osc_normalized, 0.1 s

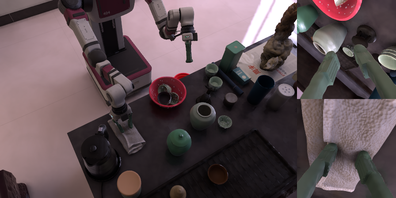R 638 -225 26, 30 0 -95, 0 100 0, 29. L 546 183 187, 67 -28 -68, -46 56 -69, 24. Camera 1111 -377 1021, -47 28 -84, 50 86 0

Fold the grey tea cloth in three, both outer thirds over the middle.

[0.016, 0.001, 0.001, -0.001, -0.013, 0.002, 0.41, 0.000, 0.000, 0.000, 0.000, 0.000, 0.000, 0.53]
